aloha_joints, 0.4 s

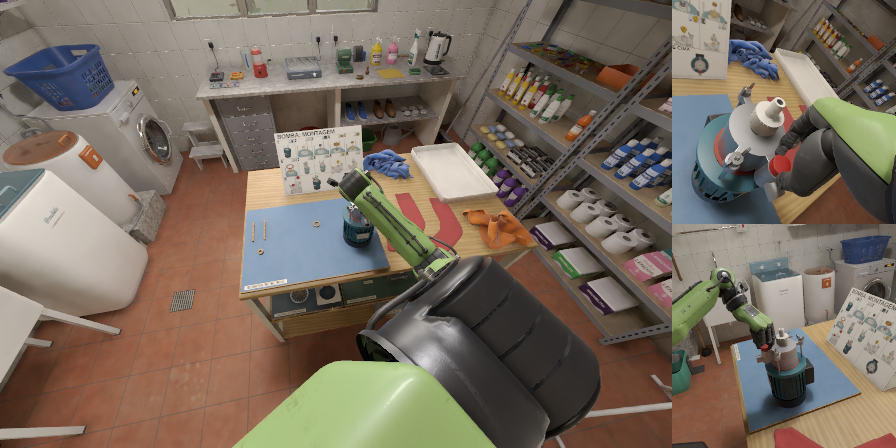R joints 10 36 101 -103 75, 460 -454 255, 0 0 -100, 20 -98 0, 7, tips 7 31 124, 21 62 125, 6 45 70, -10 42 62. Torso joints 920. Base. Head -38 52. Camera 110 -48 849, 48 -38 -79, -62 -79 0
[0.176, 0.632, 1.771, -1.789, 1.310, 0.07, 0.007, 0.031, 0.124, 0.021, 0.062, 0.125, 0.006, 0.045, 0.070, -0.010, 0.042, 0.062, 0.920, 0.000, 0.000, 0.000, -0.666, 0.906]

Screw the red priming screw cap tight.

[0.176, 0.632, 1.773, -1.795, 1.311, 0.14, 0.018, 0.025, 0.125, 0.015, 0.069, 0.125, 0.006, 0.045, 0.069, -0.010, 0.042, 0.061, 0.920, 0.000, 0.000, 0.000, -0.665, 0.906]
